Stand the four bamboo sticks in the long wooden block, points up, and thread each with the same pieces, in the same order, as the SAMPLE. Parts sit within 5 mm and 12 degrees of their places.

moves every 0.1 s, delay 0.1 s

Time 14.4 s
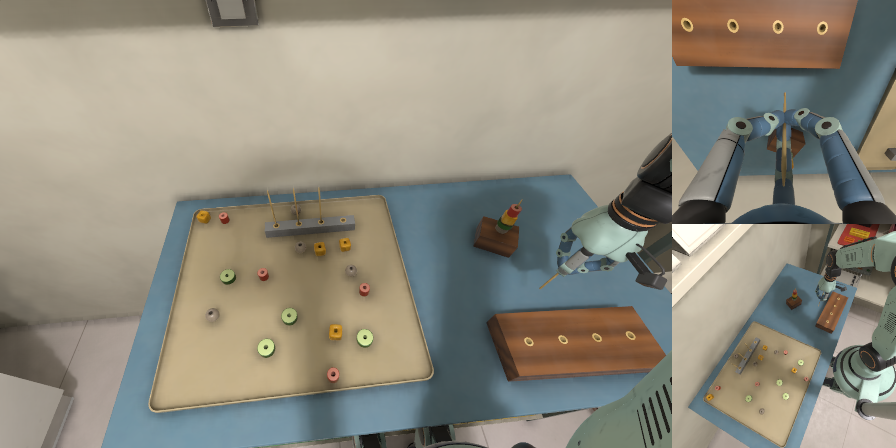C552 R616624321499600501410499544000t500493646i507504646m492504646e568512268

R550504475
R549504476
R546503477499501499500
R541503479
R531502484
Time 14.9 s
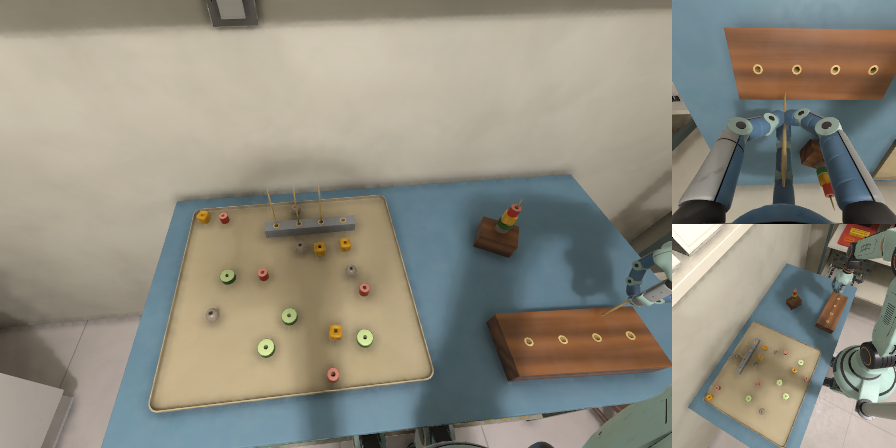C552 R644626306499600500411499545000t500493646i507504646m492504646e583516269

R519501491
R508500496
R503500499
R500501500500500499500
hold
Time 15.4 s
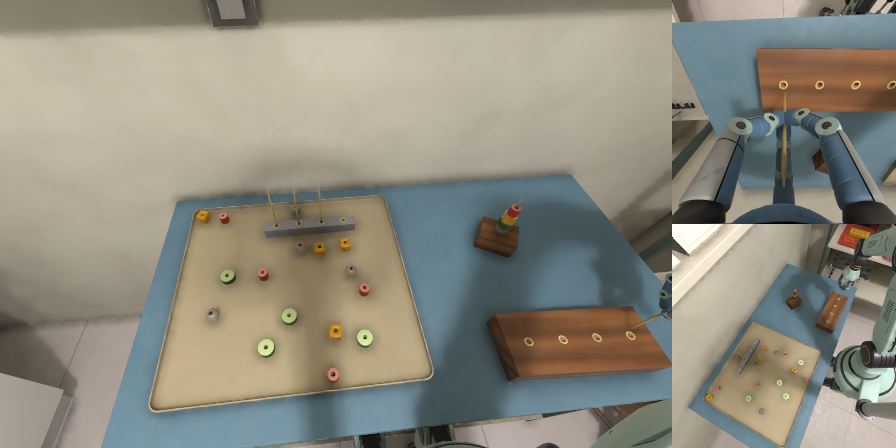C552 R652626302500600500411500545000t500493646i507504646m492504646e586517269

hold
hold
hold
R501500500i490497495m511496494
R501501498
R501503497
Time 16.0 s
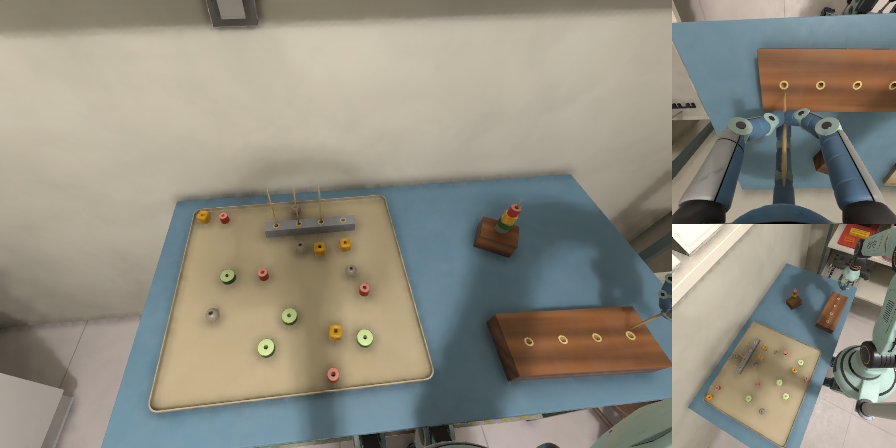C552 R652626302500600500411500545000t500494646i506504646m493504646e586517269

R501504496
R501504496
R501504496
R501504497
R501505499
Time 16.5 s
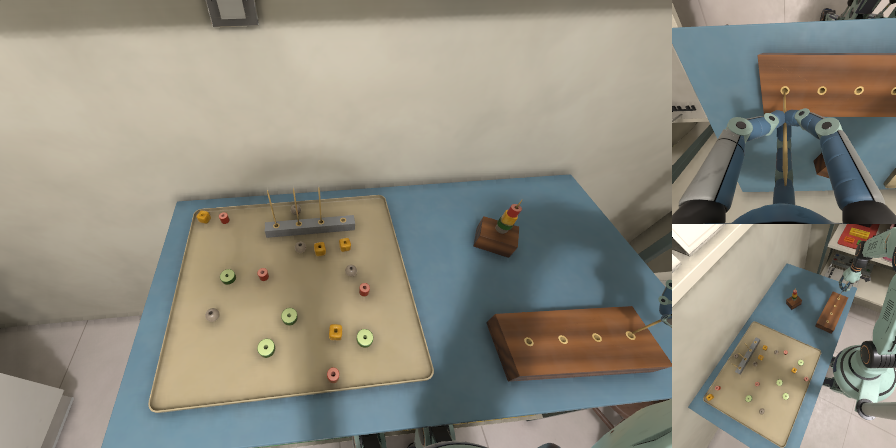C552 R652629300500600500411500545000t500494646i506504646m493504646e587517269

R500506499
R500506500
R500505500
R500505500
R500505500
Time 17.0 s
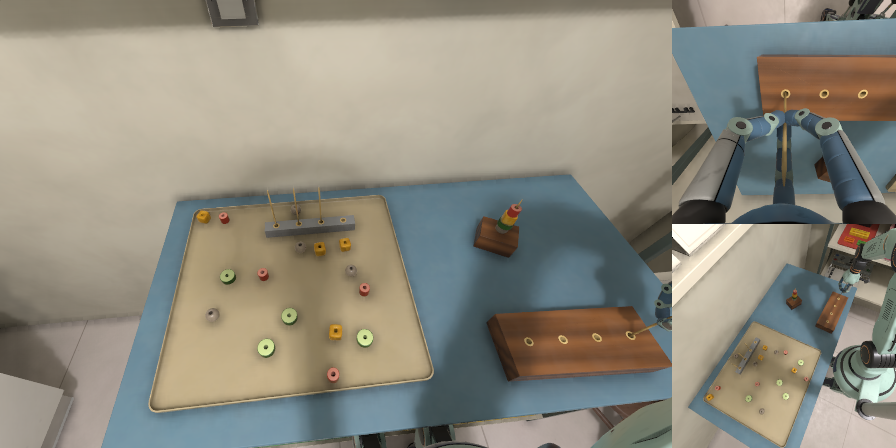C552 R653632299500600500411500545000t500494646i506504646m493504646e588518270

R500506500
R500506500
R499506500
R499505500
R500505500
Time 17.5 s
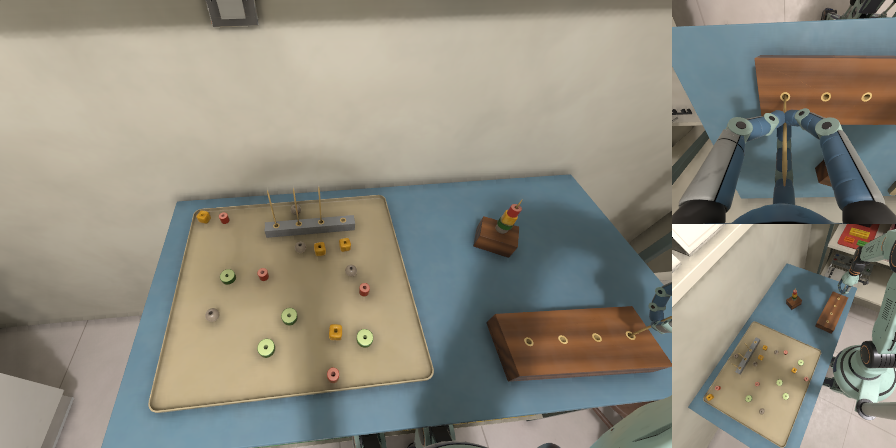C552 R652635299500600500411500545000t500494646i506504646m493504646e590519271

R500506500
R500506500
R500505500
R500505500
R500506500t500503498i495497497m506498497
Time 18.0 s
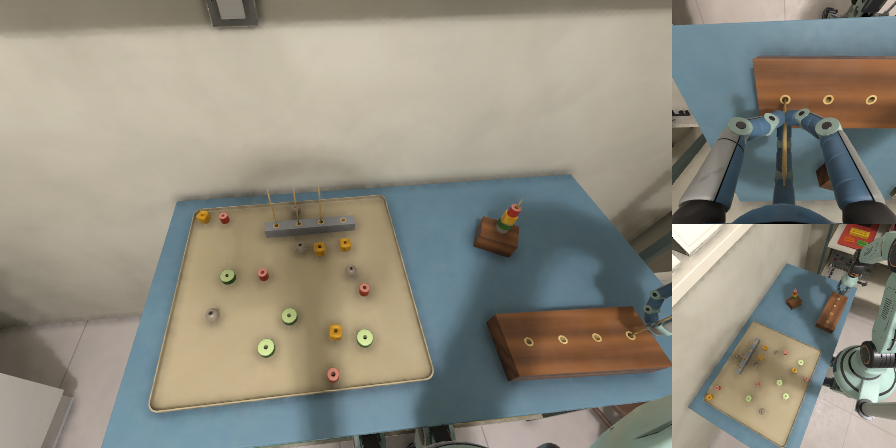C552 R652638299500600500411500545000t500494646i506504646m493504646e591520271

R500505500t500499500i499500500m501500500
R500504500t500498500i502501500m498501500
Rt500496500i504502500m496502500
Rt500489500i509505500m491505500
Rt500489500i510506500m490506500
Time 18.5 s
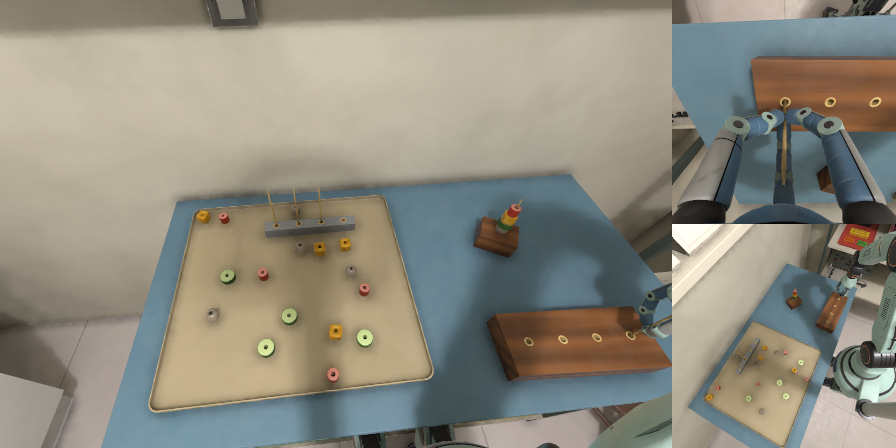C552 R652640299500600500411500545005t500491646i509505646m490506646e592521272

Ri507504500m494504500
hold
R500496500
R500490500
R500480500
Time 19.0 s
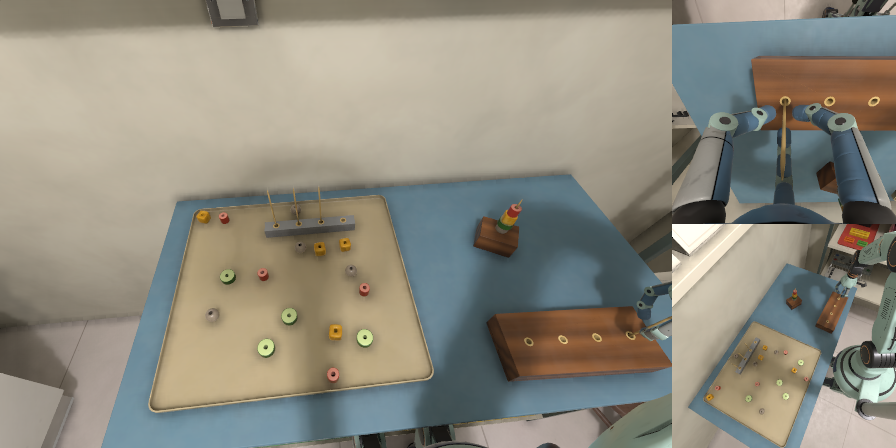C552 R652638299500600500411500545024t500481646i517510646m483510646e591520271

R500468500
R499460501
R498458502
R491463504
R481472509
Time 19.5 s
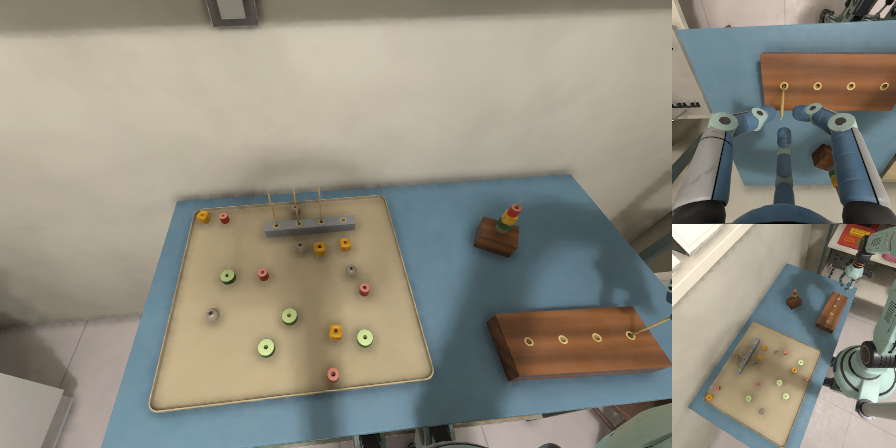C552 R651619300501600500411500545024t500480646i517510646m483510646e584515267

R469483515
R459492521
R454498523
R452500524500499501500
R450500524
